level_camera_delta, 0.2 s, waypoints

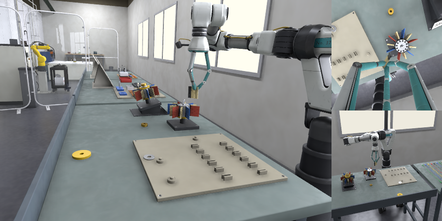R 132 142 941, 0 100 0, 59 0 80, 0, tips 0 -10 198, 3 3 199, -4 3 199. Base. Camera 1179, 1 25 97, 100 -4 0

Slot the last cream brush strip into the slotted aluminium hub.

R496522542500511500513t500514495i480488490m519489490 B500500500
